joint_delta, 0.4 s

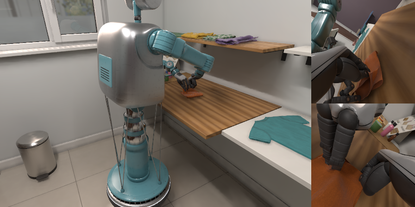R joints 71 6 -88 51 93 -46 -43, 537 34 794, -1 -5 -100, 19 98 -5, 0, tips 21 44 80, 17 48 125, 6 44 74. L joints 53 35 -75 91 100 -32 -70, 456 20 819, 21 -34 -92, 5 94 -34, 0, tips 13 -43 124, 22 -47 125, 4 -46 125. Torso joints 311. Base. Camera -500 -982 1328, 51 75 -41, 82 -57 -2

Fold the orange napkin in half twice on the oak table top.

R500502499502499500501500t500500500i500499500m500500500 L505495495497491500510500t507464479i495525486m502513492 B500500500
